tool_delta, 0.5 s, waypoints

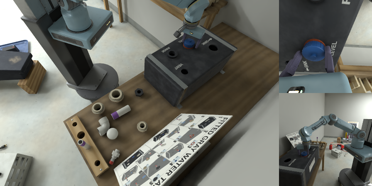R 240 540 652, 0 100 0, -82 0 57, 65. Camera 729, 0 86 51, 100 1 0

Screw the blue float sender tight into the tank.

R524492501500500406500
